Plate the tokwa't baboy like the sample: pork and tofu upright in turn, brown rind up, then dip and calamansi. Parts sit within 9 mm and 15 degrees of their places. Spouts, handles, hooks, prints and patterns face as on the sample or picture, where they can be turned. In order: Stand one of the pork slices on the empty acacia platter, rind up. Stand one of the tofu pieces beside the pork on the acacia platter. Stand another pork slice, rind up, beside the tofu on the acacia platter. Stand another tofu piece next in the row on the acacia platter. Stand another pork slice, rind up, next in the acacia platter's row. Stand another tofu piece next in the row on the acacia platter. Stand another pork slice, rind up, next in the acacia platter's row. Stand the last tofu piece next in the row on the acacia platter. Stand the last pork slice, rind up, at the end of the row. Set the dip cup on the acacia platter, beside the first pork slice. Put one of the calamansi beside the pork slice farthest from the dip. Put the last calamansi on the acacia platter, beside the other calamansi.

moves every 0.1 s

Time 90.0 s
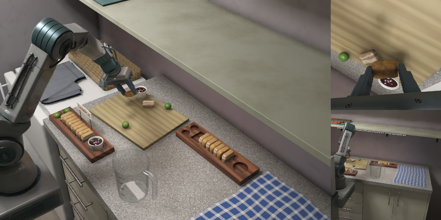C538 R461730573541590515411535528043e417627493

R544497467477489493500
R544498466477489494500
R544499466477490495500
R544499467476490496500e517513503
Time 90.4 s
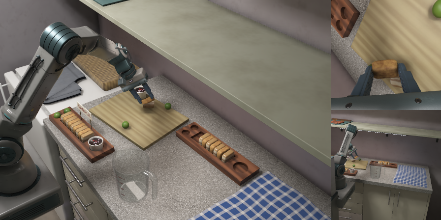C538 R479729559548587493412548500043e422631494

R543500467476490497500e519515503
R544500467476490498500e518516504
R544501467476491499500e518518506
R544502467475492500500e518520508
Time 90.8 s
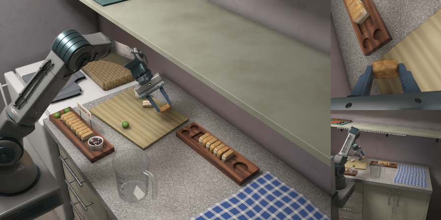C538 R498729545553580472416546471043e430638495

R544504467475492501500e519522509
R543505467475492502500e519524509
R543506467475493503500e520527509
R542508468475494504500e520530510
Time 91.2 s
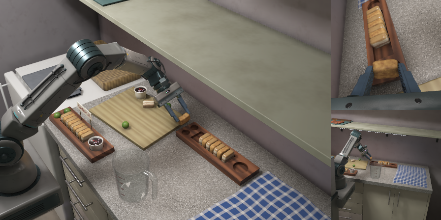C538 R516732532556567451420529448043e438648499

R537510472475495505500e519533512
R529512477476495505500
R519512485482496504500
R510509492489498503500
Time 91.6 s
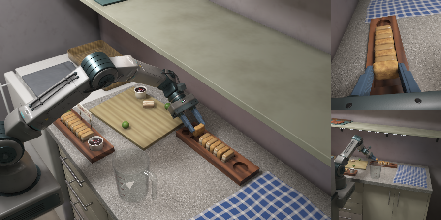C538 R529737522556553436423504437043e445661504

R504504496494499501500
R501502499
R500500500500500500500
hold
